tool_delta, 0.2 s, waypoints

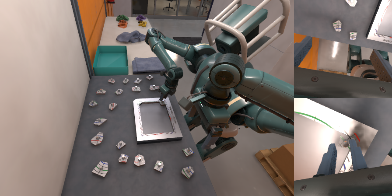R 139 611 674, -16 97 16, 72 1 69, 26. L 183 369 274, 0 100 0, -13 0 99, 110. Base. Camera 693, 4 68 74, 100 -6 0

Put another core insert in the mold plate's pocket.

R501472483498495508500 L500500500
